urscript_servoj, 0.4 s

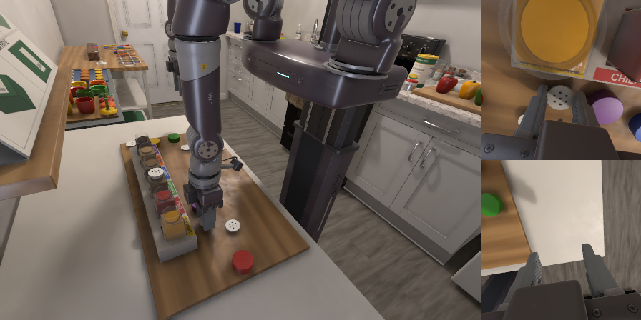R joints 50 31 41 99 0 9 -50, 266 -438 163, 0 0 -100, 0 -100 0, 56. L joints -7 63 27 92 -2 -3 9, 384 148 38, 0 0 -100, 0 -100 0, 36. Torso joints 873. Base. Camera 525 525 495, -43 -71 -57, -88 47 7
servoj([0.8811, 0.5407, 0.7140, 1.7300, -0.0046, 0.1504, -0.8757]) # right
rq_move(102) # right
servoj([-0.1226, 1.1020, 0.4658, 1.6140, -0.0322, -0.0437, 0.1527]) # left
rq_move(158) # left
set_torso([0.873])
set_base([0.000, 0.000, 0.0000])

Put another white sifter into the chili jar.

servoj([0.8812, 0.5391, 0.7131, 1.7308, -0.0049, 0.1522, -0.8754]) # right
servoj([-0.1594, 0.8274, 0.4930, 1.6878, -0.0077, 0.1329, 0.1607]) # left
rq_move(168) # left
